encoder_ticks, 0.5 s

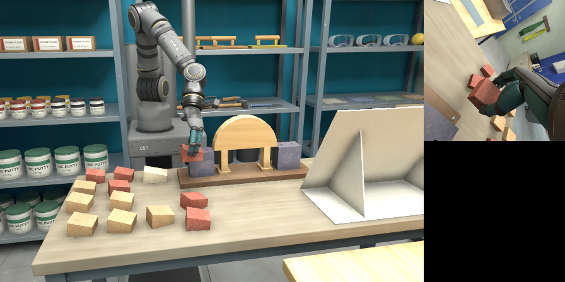R joints 25 15 50 122 -72 36 73, 479 94 130, 1 -22 -97, 100 0 1, 44, tips 12 8 105, 18 64 105, 4 65 105. Torso joints 583. Base. Camera 1329 -2 423, -94 17 -30, 18 98 -1
2336,2216,2621,3433,1234,2456,2880,44,12,8,105,18,64,105,4,65,105,583,0,0,2048

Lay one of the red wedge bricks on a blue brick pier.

2309,1973,2701,3579,1468,2424,2857,30,15,36,99,17,46,100,4,55,102,583,0,0,2048
